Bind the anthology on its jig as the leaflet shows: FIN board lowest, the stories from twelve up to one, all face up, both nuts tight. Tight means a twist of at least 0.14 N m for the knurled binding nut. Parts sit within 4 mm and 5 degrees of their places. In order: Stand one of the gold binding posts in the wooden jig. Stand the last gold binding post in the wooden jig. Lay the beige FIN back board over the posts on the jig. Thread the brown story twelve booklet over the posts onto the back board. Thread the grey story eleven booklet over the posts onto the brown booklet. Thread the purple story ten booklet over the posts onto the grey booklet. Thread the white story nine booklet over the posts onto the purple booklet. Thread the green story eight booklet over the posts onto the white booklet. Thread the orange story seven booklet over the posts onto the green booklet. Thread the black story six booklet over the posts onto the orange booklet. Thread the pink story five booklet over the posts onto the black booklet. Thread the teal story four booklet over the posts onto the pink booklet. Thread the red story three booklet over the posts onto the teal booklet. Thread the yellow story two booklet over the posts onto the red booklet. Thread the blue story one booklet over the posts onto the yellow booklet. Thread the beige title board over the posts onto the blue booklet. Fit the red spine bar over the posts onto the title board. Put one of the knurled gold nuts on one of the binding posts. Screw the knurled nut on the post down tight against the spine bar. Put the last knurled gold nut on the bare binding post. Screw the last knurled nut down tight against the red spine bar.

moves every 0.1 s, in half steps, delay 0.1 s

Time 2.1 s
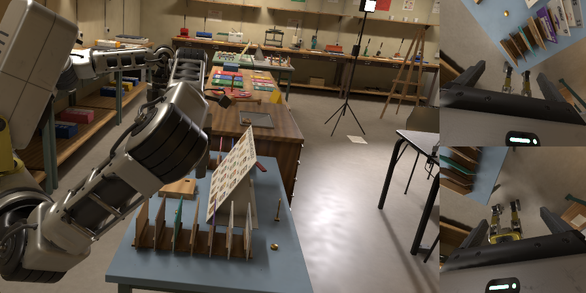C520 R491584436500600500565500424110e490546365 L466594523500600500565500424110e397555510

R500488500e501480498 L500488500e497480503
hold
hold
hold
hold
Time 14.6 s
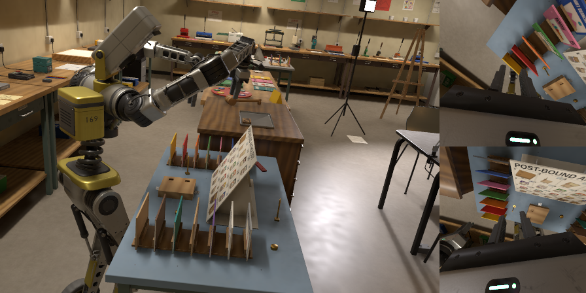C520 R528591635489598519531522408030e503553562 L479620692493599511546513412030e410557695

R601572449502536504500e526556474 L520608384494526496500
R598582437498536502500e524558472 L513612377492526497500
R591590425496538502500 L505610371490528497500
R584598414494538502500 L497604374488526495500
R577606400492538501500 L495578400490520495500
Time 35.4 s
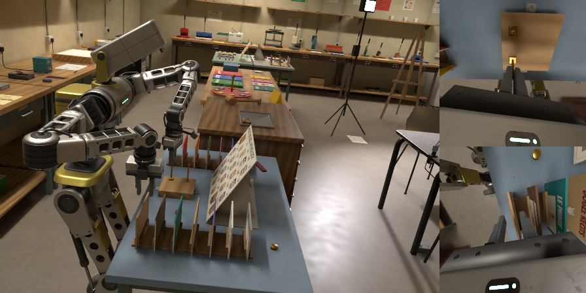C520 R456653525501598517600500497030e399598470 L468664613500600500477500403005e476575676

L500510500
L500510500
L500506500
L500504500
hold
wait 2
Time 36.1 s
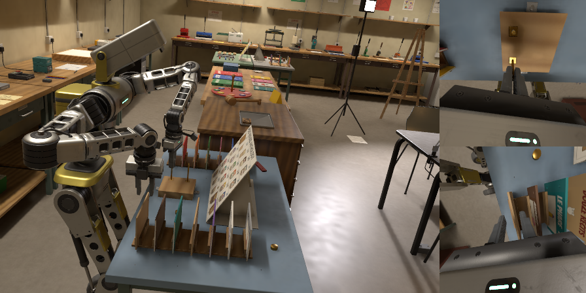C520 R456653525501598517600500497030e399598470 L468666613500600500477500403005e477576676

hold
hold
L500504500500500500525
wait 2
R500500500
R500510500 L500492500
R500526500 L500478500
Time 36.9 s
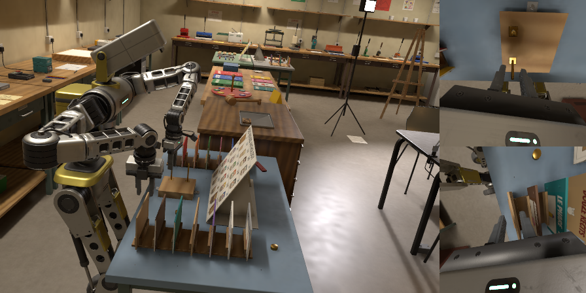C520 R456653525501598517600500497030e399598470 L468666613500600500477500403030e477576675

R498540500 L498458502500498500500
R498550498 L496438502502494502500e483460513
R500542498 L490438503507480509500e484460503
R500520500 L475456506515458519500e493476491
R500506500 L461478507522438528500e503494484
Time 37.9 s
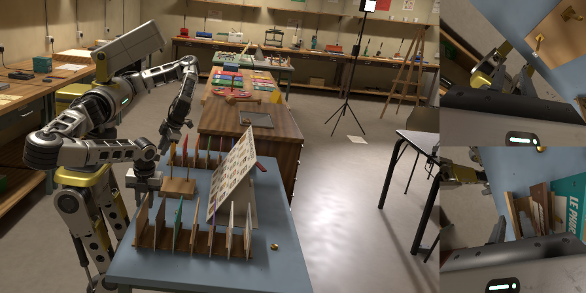C520 R456664525501598517600500497030e400598470 L453651616460591511548531418030e475570675

L450494500527416538500e494514532
L450494500527416538500e489514543
L452494499529416536500e484514551
L456494497529416536500
L462494493531418538500e473530570
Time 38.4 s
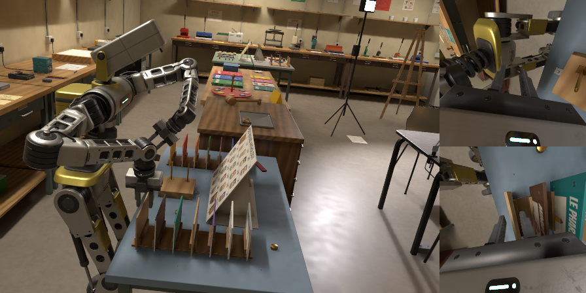C520 R456664525501598517600500497030e400598470 L440649616430570487571569485030e473574685

L473492492533422543500e471546570
L493488489536432551500e478544551
L519484483538446563500e497548518
L540480477539456573500e510556497
L550478474538460577500e515544487
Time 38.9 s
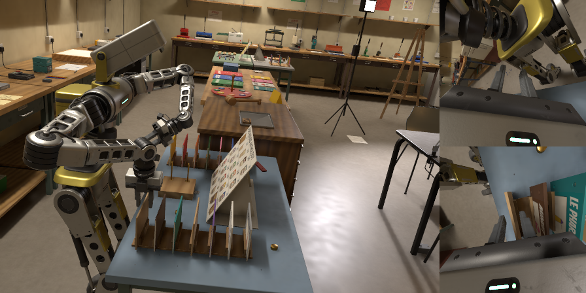C520 R456664525501598517600500497030e400598470 L436646613423545456521584549030e468585699

L552478474538462579500e513544485
L554478472538462581500e504548496
Re500500498 L558478470538462581500
L560480472538462579500e496530506
L562484472538460579500e487532517
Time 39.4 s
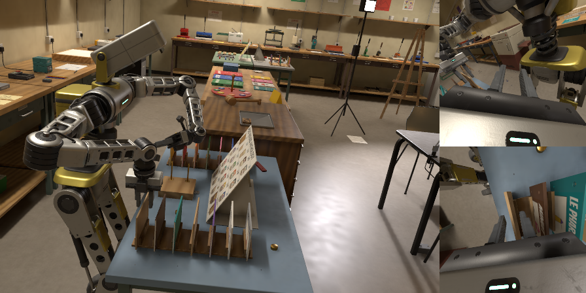C520 R456664525501598517600500497030e400598470 L451640606424504435443546569030e470597696

L564484473538460579500
L564484471538460579500
L564488471538460579500e485504519
L566490475538462579500e482498523
L566492477536462579500e487482519
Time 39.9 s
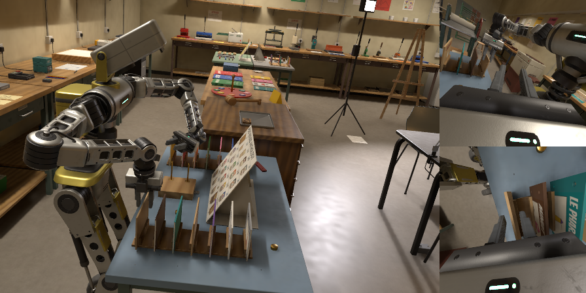C520 R456664525501598517600500497030e400598470 L469636598460487409416466542030e467601701

L556496480531466566500
L537498487523476548500
L523500494514486527500
L510500497505494510500
hold
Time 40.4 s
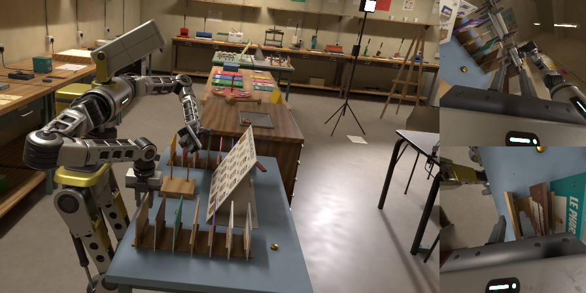C520 R456664525501598517600500497030e400598470 L481634593489498401442419508030e465596704

hold
hold
R500500500500500500470
hold
hold
hold
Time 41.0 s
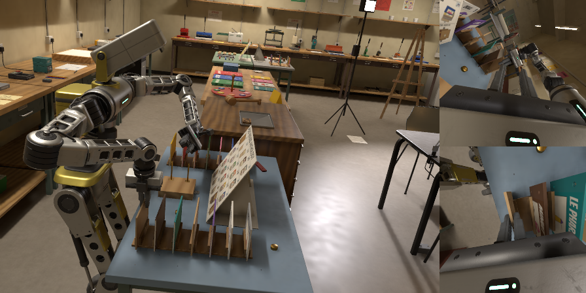C520 R456664525501598517600500497004e400598470 L482634593490498400442419507030e465596704

R500488500
R498468500
R500436500
R500400500
R509390513504502506500
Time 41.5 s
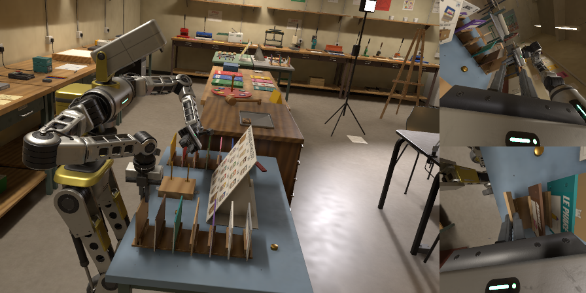C520 R456656525501598517600500497004e399598470 L482635593490498400442419507030e465596704

R526406534513506519500
R548432560522512534500
R566456585529518546500
R579470602534520555500
R584476606538522557500
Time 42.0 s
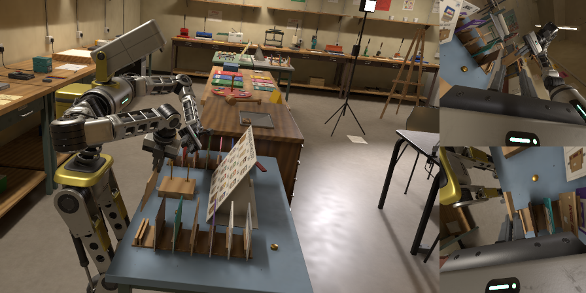C520 R465634537480592532596525490004e421585473 L482634593490498400442419507030e465596704

R584476606538524557500 L498500498
R585474604536524557500 L499500492
R577476594533520548500 L498500474
R561482573525516538500 L496498452
R539488545516512525500 L494498445
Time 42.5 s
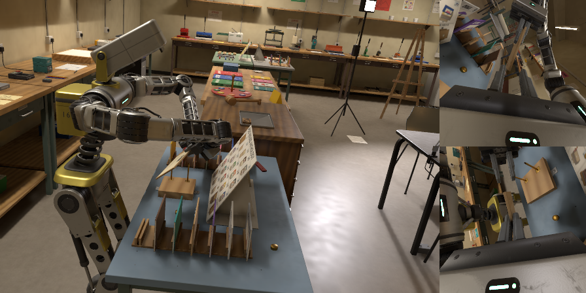C520 R488626565449556565567573490004e455585492 L481635590490498400442419507030e466597702

R517496517507506511500 L495500456
L496500474
R500500500
hold
hold
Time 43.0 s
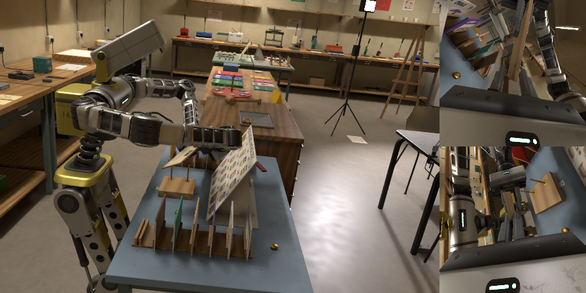C520 R493625571447544572558581493004e460588498 L480634581490498400442419507030e470601697

hold
hold
hold
R500500498
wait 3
L500500500500500500470
hold
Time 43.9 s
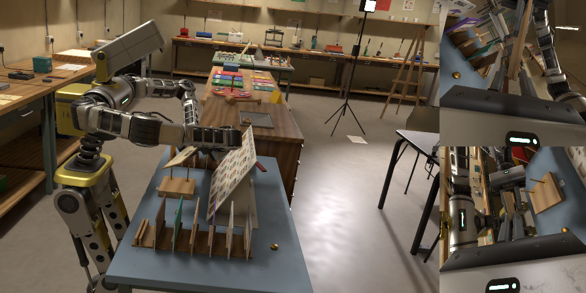C520 R493625571447545572558581493004e460588497 L480634581490498400442419507030e470601697

hold
hold
hold
hold
R500500500500500500526
hold
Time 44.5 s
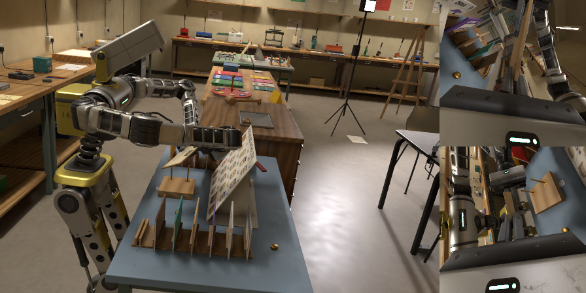C520 R493625571446544572558581493005e460588497 L480634581490499400442419507004e470601697

hold
hold
R505496490
R516488473500500498500
R512494447493496487500 L491496513495492510500
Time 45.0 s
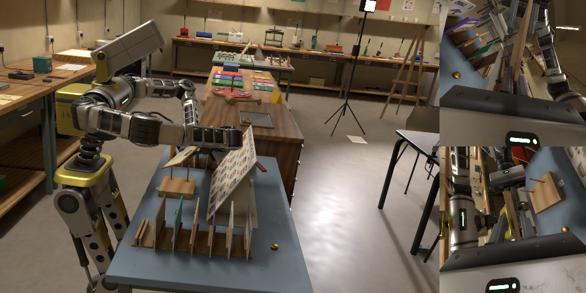C520 R494624570447544572558581493030e460588497 L480634581490498400442419507004e470601697

R494514423482490473500 L475492542488478529500
R468538413475484460500 L463504563485464545500e422556579
R448558414467480452500 L457530569486452553500e404568575
R440572411464480445500 L455552563490448553500e399574559
R434576409462478441500 L458566555494450550500e415562538
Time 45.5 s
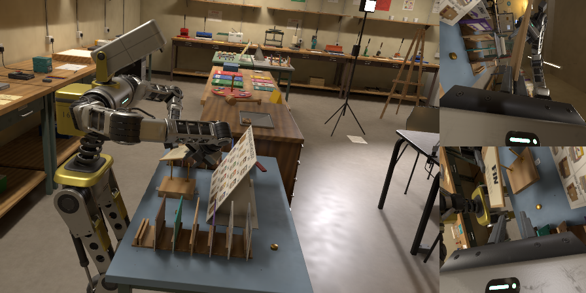C520 R487633548459575553583554487030e449584487 L472638594524491403474404503004e454613712

R434572409462476441500 L467572544499458542500e439548518
R440568413464478445500 L478566524502474526500
R451556428469482454500 L489552511501490512500
R469536454480488470500 L498534504
R486516477489494485500 L500520500
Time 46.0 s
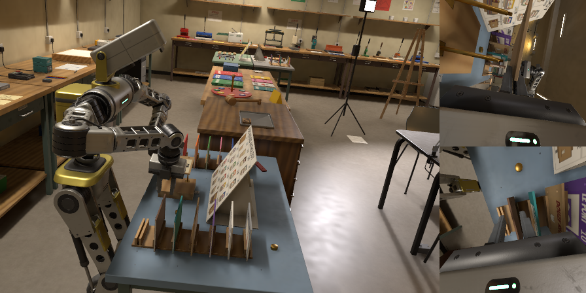C520 R471651526497598521600504495030e417590472 L465655603550500413500400500004e440625716

L502508500500500500500
L500502500
R500502500
hold
R500500500
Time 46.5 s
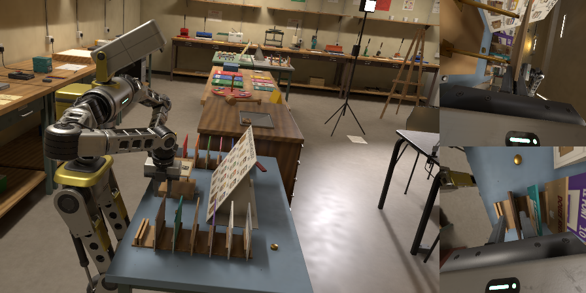C520 R470653524500598518600500497030e413592471 L465656603550500413500400500004e440626716

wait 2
R500514500 L502504500
R500530500 L502508502500498500500
R500546500 L502510502
R500552500 L500512502
R500536500 L500516500
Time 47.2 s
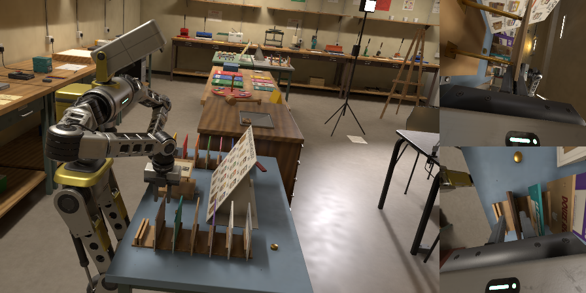C520 R470659524500598518600500497030e414593471 L466658603551500414500400500004e440627715

R500516500 L500516500
R500504500 L500510500
L500506500
L500504500
hold
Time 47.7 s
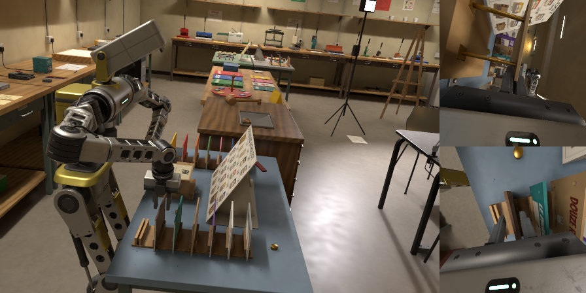C520 R470664524500598518600500497030e415593471 L466661603551500414500400500004e440628715

hold
hold
R500500500500500500470
hold
hold
hold
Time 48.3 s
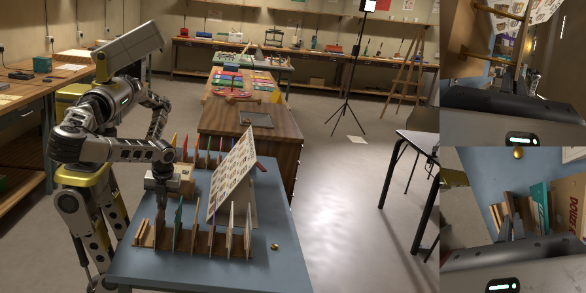C520 R470664524501598518600500497004e415593471 L466661603551500414500400500004e440628714

R498492500 L500502500
R498476500 L500510500502500502500
R498448500 L500520500508500505500
R498418500 L500532500512500507500
R500404500 L498540500511500509500
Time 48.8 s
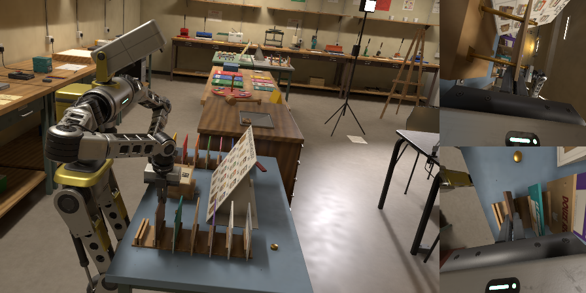C520 R470655524500598518600500497004e413593471 L466665603551505414503400496004e440628714

R502406500 L498542500513500509500
R502428500 L500536500514500507500
R500458500 L500524500508498507500
R500482500 L500514500504498504500
hold
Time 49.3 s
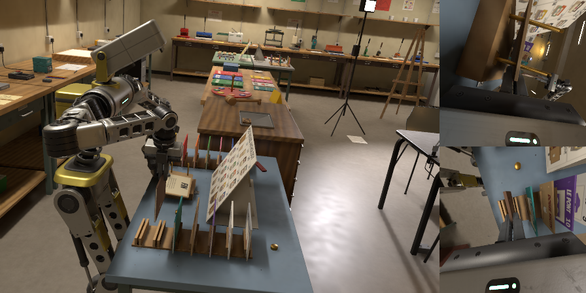C520 R470636524500598518600500497004e413590471 L465674603550517415510401486004e440630713

hold
L500500500
hold
L500500500500500500520
hold
hold
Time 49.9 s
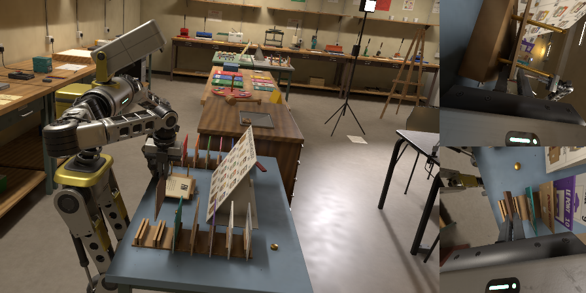C520 R470636524500598518600500497004e413590471 L466674603550518415511402486025e440630713

hold
R505496512504502506500e514484503 L496500496500502500500
R514494531509506515500 L489500487500504500500
R528488558520512532500 L482500477500506500500e513512485
R541482593532518550500 L471500464500508500500e516520477
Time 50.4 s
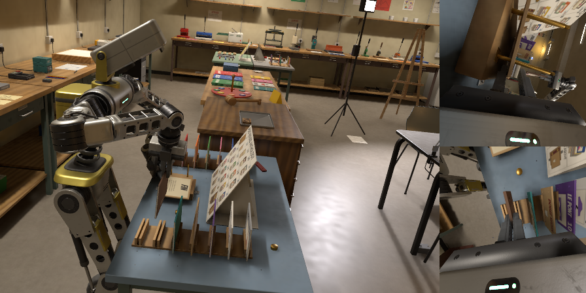C520 R472635529492597523599509494004e417587472 L464674601549518414510402485025e440631712

R554476616540524563500 L469494464500508500500e512520479
R559472625541526565500 L476488476500506500500e507510488
R559468621542526563500 L486454497494508498500e501482512
R556468614540524561500 L499400518486514493500e491442541
R546474590533518548500 L514378523481524483500e488424549
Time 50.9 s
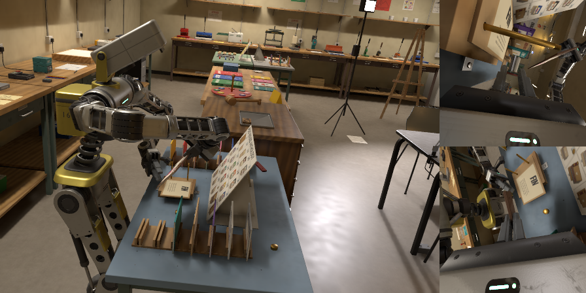C520 R487628561452563561573567488004e450582488 L458666596542514410507401488024e443633710

R526486550520512528500 L529392514482532473500e506428531
R512492523511508513500 L540410503485536465500e531430512
R505496508 L557428490494540451500e563426485
L574446477502542440500e587422458
L575458467506538440500e588424444
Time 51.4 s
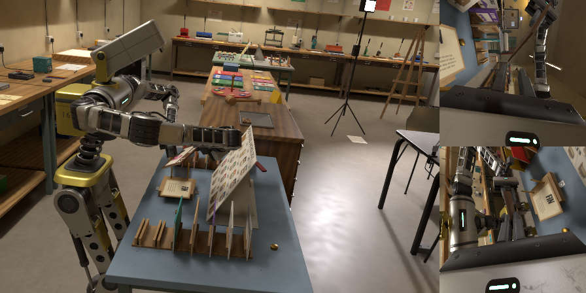C520 R493625571447544572558581493004e460588497 L470641597511494401471404502024e449612715

R500500498500500502500 L561466458508530448500
L538478451504520466500
L514490445501508486500
L500496452500500496500
L496500466
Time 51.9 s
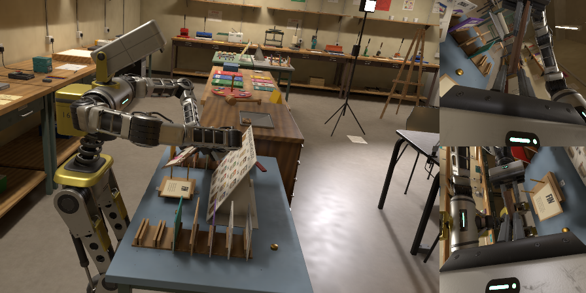C520 R493625571446544572557582493004e460588498 L481634584489499401442419507024e467600700

L497500482
L500500494
hold
L500500500
L500500500500500500476
hold
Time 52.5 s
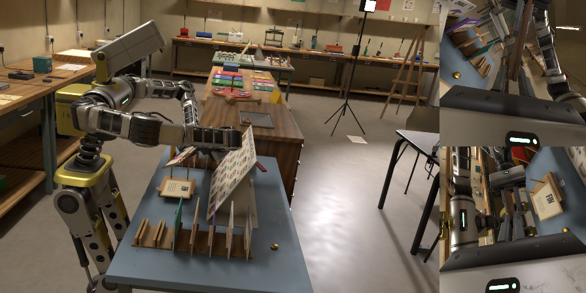C520 R493625571446544572558582493004e460588498 L480634581490499400442419507024e469602697

hold
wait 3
R500500500500500500526
hold
hold
hold
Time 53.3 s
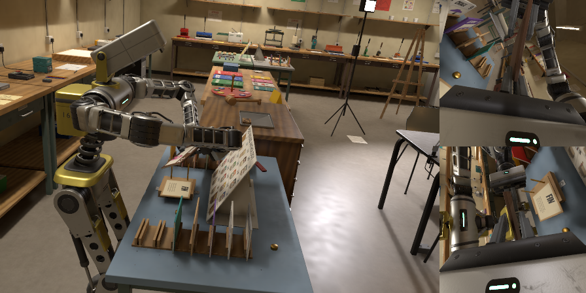C520 R493625571446544572557582493030e460588498 L480634581490499400442419507005e469602697

R504498496
R516490479498498498500
R533488456497496492500 L495498508498496506500
R559506432487492479500 L479494535490484523500
R576526417478488468500 L466498560483468541500e424558575
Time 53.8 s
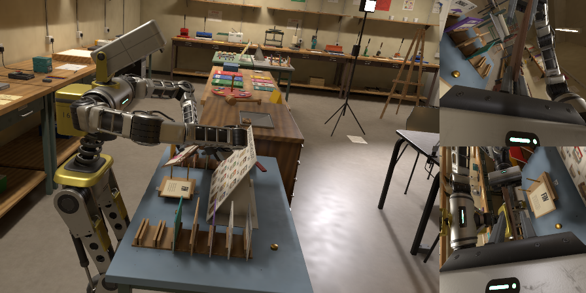C520 R499624564447548570562578493030e461588499 L480634582493497400446416506005e468603698

R578542421475486462500 L461518563485458547500e404574575
R571554429473484458500 L462538555491456547500e397576561
R576562425469482454500 L462552551495456546500e403564543
R588568418466480447500 L462566549497454544500e420548528
R595572411464480445500 L469572540499462538500e445536512
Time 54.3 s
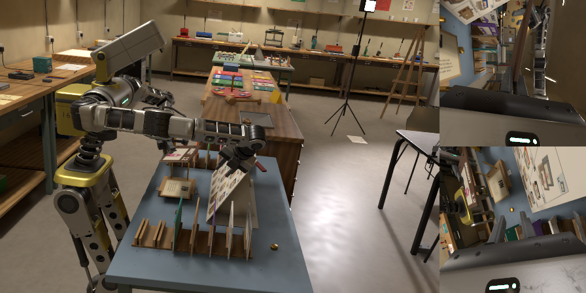C520 R520637542465581547588546487030e467587509 L469643598536493407485401501005e443621716

R597572409464480443500 L482564521500478522500
R588560420468482450500 L493548508501492508500
R564542443477486464500 L498528502
R539524465486492477500 L500514500
R517512483493496489500 L500506500500500500500
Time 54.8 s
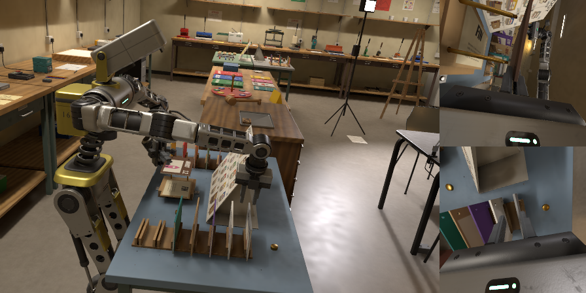C520 R541651523498598520600503496030e471590515 L465656603550500413500400500005e436627717

R506504496496498496500 L500502500
hold
R500500500
hold
hold
